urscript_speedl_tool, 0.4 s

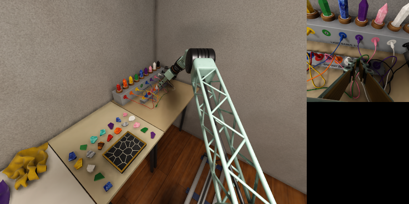R 79 707 1147, -47 82 34, 59 0 81, 11. Base. Head -2 40. Camera 775, 0 64 77, 100 0 0

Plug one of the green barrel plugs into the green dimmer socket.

speedl(in_tool([-0.011, 0.000, 0.016, 0.00, 0.00, 0.00]), a=5)
rq_move(255)
set_base([0.000, 0.000, 0.000])
set_head([0.00, 0.00])
